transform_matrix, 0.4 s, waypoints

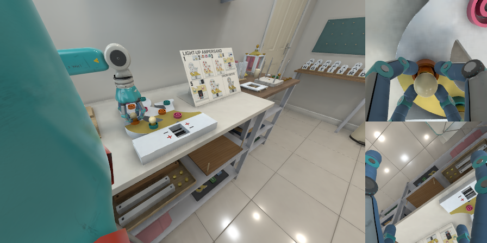R 351 48 383, 0 0 -100, 0 100 0, 126, tips 0 -73 123, 72 0 123, 0 72 123, -72 0 123. L 234 511 58, 0 1 -100, 77 63 1, 31, tips 0 23 121, 22 0 121, 0 -22 121, -22 0 121. Base. Head 52 34. Camera 131 69 318, 51 65 -57, 78 -62 0
right matrix: -1.000 0.000 -0.002 0.351 0.000 1.000 0.000 0.048 0.002 0.000 -1.000 0.383; gripper: 0.126; thumb: 0.000 -0.073 0.123; index: 0.072 0.000 0.123; middle: 0.000 0.072 0.123; ring: -0.072 0.000 0.123
left matrix: -0.634 0.774 0.003 0.234 0.774 0.634 0.008 0.511 0.004 0.007 -1.000 0.058; gripper: 0.031; thumb: 0.000 0.023 0.121; index: 0.022 0.000 0.121; middle: 0.000 -0.022 0.121; ring: -0.022 0.000 0.121
base: 0.000 0.000 0.000
head: 0.900 0.600

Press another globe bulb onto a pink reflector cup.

right matrix: -1.000 0.000 -0.001 0.351 0.000 1.000 0.000 0.047 0.001 0.000 -1.000 0.383
left matrix: -0.634 0.773 0.003 0.226 0.773 0.634 0.008 0.517 0.004 0.008 -1.000 0.088; gripper: 0.045; thumb: 0.000 0.029 0.123; index: 0.030 0.000 0.122; middle: 0.000 -0.029 0.122; ring: -0.030 0.000 0.123
head: 0.898 0.597
